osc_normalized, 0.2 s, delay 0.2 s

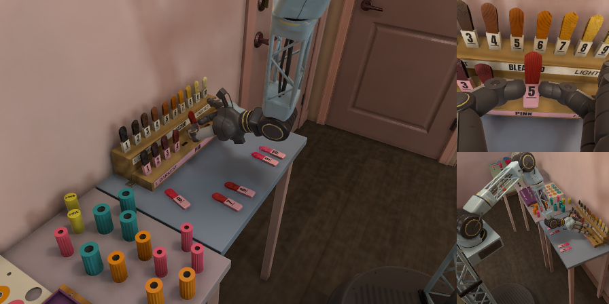R 820 -157 894, 85 -33 -40, -34 -94 5, 15, tips 0 -21 158, 30 102 174, 0 17 160, -30 100 174. Camera 582 703 1464, 13 -79 -60, -98 -19 5

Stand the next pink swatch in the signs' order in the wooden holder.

[0.051, 0.034, -0.013, -0.075, -0.174, 0.008, 0.99, 0.000, 0.000, 0.000, 0.000, 0.000, 0.000, 0.000, 0.000, 0.000, 0.000, 0.000, 0.000]
